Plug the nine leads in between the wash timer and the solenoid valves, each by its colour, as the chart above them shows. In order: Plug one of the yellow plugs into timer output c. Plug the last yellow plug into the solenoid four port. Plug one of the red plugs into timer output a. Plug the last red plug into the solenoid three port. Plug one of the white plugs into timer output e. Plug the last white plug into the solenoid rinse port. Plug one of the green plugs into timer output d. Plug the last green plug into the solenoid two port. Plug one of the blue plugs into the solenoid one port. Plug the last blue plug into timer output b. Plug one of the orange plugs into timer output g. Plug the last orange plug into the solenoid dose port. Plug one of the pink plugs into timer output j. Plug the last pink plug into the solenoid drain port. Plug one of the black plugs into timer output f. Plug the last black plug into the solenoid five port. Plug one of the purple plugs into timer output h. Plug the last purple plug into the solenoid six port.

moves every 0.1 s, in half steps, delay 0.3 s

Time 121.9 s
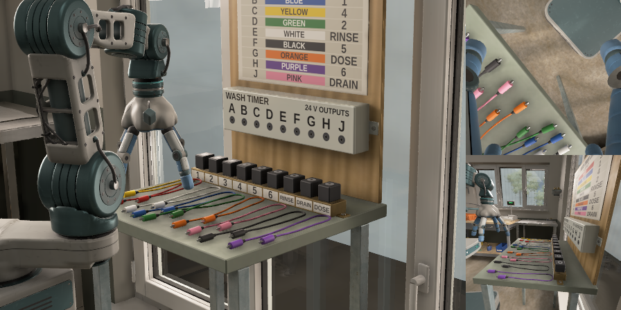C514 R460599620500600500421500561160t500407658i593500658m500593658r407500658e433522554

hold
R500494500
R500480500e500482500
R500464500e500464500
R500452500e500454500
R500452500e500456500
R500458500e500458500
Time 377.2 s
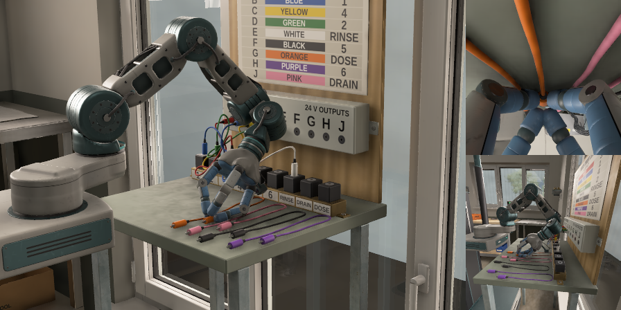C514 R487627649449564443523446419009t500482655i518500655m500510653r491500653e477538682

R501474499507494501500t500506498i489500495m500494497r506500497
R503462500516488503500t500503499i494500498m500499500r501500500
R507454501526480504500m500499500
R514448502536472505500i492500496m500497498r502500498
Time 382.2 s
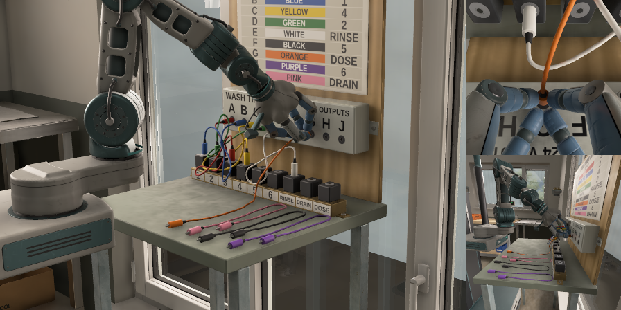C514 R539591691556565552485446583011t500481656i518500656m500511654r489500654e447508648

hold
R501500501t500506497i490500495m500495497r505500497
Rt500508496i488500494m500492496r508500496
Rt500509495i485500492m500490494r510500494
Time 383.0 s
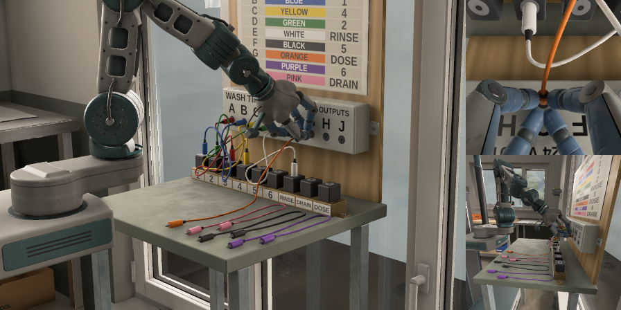C514 R540591692556565552485446583010t500481655i518500655m500510653r490500653e447508648

R503500503t500505498i491500496m500496498r504500498
Rt500507497i488500494m500493496r507500496
Rt500509495i485500492m500490494r510500494
Rt500511495i483500491m500488493r512500493
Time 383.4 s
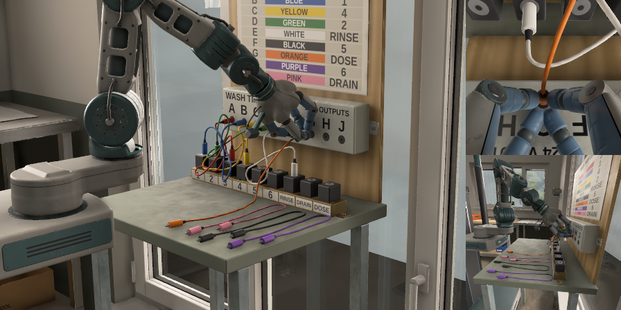C514 R540591692556565552485446583011t500481656i518500656m500511654r490500654e447508648

Rt500512494i481500489m500486491r514500491
R503500503t500513493i479500488m500484490r516500490
R504500504t500513493
R506500505i479500488
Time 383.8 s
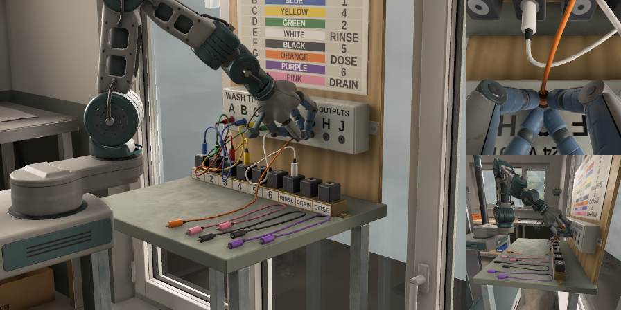C514 R540591692556565552485446583009t500482655i518500655m500510653r490500653e447508648

R507500507
R509500508501500499500
R510502509
hold
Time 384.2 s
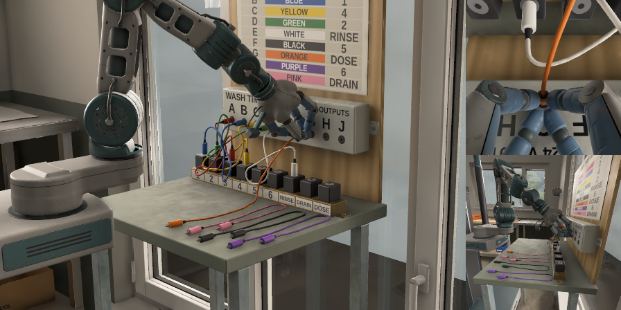C514 R540591692556565552486446583008t500482655i517500655m500509653r491500653e448508648

R509500508
hold
R506500505
hold
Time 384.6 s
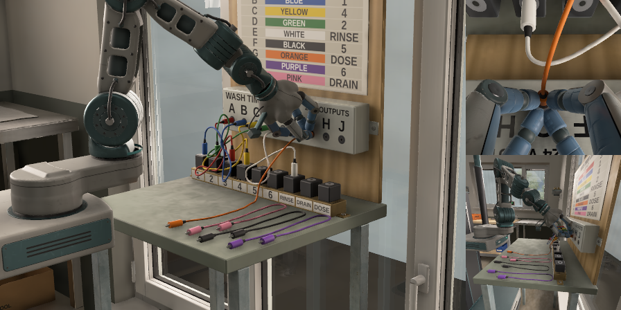C514 R541591693556565552485446583008t500482655i517500655m500509653r491500653e449509648

hold
R501500501500500500500
hold
hold
hold
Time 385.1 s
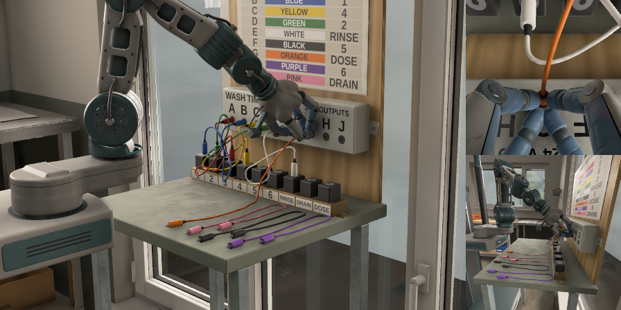C514 R541591693556565552485446583008t500482655i517500655m500509653r491500653e448509649

R500500500
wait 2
Rm500485490r515500490
R501500501m500486491r513500491
R503500503t500508497i486500493m500494495r506500495
R504498504t500500501i498500499m500507501r493500501
R503496503t500495502i505500502m500515504r485500504
R499494499t500495502i505500502m500514505r485500505
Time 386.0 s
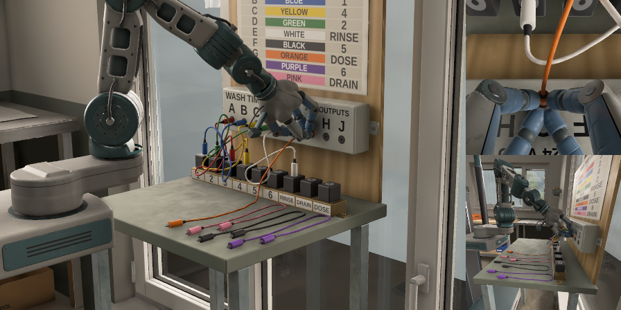C514 R541591693556565552486446583009t500482655i517500655m500510653r491500653e448508649

R490488491i505500502r489500504
R481478483501502501500i503500501m500509504r491500504
R472472472503510511500i501500500
R461472462507518525500m500501501r500500501
